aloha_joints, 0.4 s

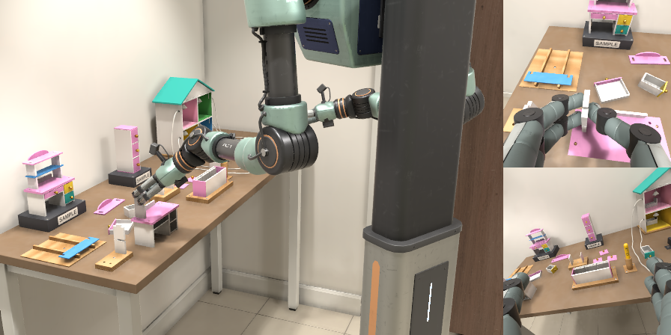R joints -10 15 97 86 -41 29, 527 -171 245, 73 64 -26, 57 -77 -28, 126, tips 0 -75 146, 12 74 147, -12 74 147. L joints -15 0 99 -39 -47 143, 468 343 132, 61 46 -65, 59 -81 -2, 0, tips 0 7 145, 12 -9 146, -12 -10 146. Torso joints 917. Base. Camera -879 936 682, 78 -54 -31, -57 -82 -1
[-0.262, -0.004, 1.719, -0.679, -0.827, 2.493, 0.00, 0.000, 0.007, 0.145, 0.012, -0.009, 0.146, -0.012, -0.010, 0.146, -0.179, 0.262, 1.686, 1.502, -0.707, 0.502, 1.00, 0.000, -0.075, 0.146, 0.012, 0.074, 0.147, -0.012, 0.074, 0.147, 0.917, 0.000, 0.000, 0.000]

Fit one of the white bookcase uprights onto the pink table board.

[-0.262, 0.000, 1.721, -0.664, -0.837, 2.486, 0.00, 0.000, -0.021, 0.127, 0.012, 0.014, 0.134, -0.012, 0.013, 0.134, -0.178, 0.261, 1.687, 1.498, -0.708, 0.507, 1.00, 0.000, -0.075, 0.146, 0.012, 0.074, 0.147, -0.012, 0.074, 0.147, 0.916, 0.000, 0.000, 0.000]
